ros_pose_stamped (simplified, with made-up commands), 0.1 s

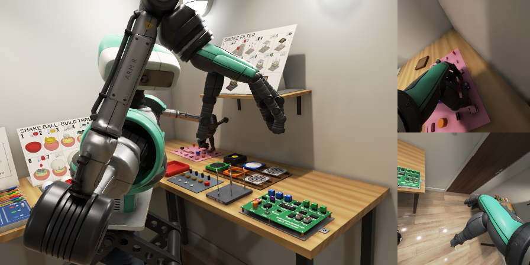R 299 -434 384, 0 -1 -100, 100 0 0, 96, tips 15 -12 123, 21 106 124, 4 106 125, -13 107 122, -28 104 102. L 339 737 13, 11 10 -99, 51 -86 -3, 15, tips 17 -26 106, 17 -69 108, 6 -43 74, -10 -41 66, -21 -39 59. Base. Camera 216 -901 486, 4 98 -21, 99 -6 -9
right_pose: {position: {x: 0.2990, y: -0.4339, z: 0.3839}, orientation: {x: 0.707, y: 0.707, z: -0.003, w: 0.004}}
right_gripper: {position: 0.0960}
right_thumb: {thumb_x: 0.0149, thumb_y: -0.0120, thumb_z: 0.1231}
right_index: {index_x: 0.0211, index_y: 0.1056, index_z: 0.1242}
right_middle: {middle_x: 0.0039, middle_y: 0.1063, middle_z: 0.1253}
right_ring: {ring_x: -0.0126, ring_y: 0.1067, ring_z: 0.1216}
right_little: {little_x: -0.0282, little_y: 0.1044, little_z: 0.1022}
left_pose: {position: {x: 0.3391, y: 0.7373, z: 0.0134}, orientation: {x: -0.962, y: -0.260, z: -0.069, w: 0.035}}
left_gripper: {position: 0.0154}
left_thumb: {thumb_x: 0.0168, thumb_y: -0.0257, thumb_z: 0.1060}
left_index: {index_x: 0.0173, index_y: -0.0688, index_z: 0.1076}
left_middle: {middle_x: 0.0060, middle_y: -0.0434, middle_z: 0.0743}
left_ring: {ring_x: -0.0099, ring_y: -0.0408, ring_z: 0.0656}
left_little: {little_x: -0.0210, little_y: -0.0392, little_z: 0.0593}
base: {forward: 0.0000, left: 0.0000, turn_left: 0.000}

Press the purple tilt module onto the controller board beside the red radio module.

right_pose: {position: {x: 0.2990, y: -0.4341, z: 0.3838}, orientation: {x: 0.707, y: 0.707, z: -0.003, w: 0.004}}
left_pose: {position: {x: 0.3392, y: 0.7373, z: 0.0091}, orientation: {x: -0.962, y: -0.260, z: -0.069, w: 0.035}}
left_gripper: {position: 0.0153}
left_index: {index_x: 0.0164, index_y: -0.0689, index_z: 0.1075}
left_middle: {middle_x: 0.0060, middle_y: -0.0434, middle_z: 0.0744}
left_ring: {ring_x: -0.0100, ring_y: -0.0407, ring_z: 0.0652}
left_little: {little_x: -0.0211, little_y: -0.0393, little_z: 0.0591}
base: {forward: 0.0000, left: -0.0001, turn_left: 0.000}
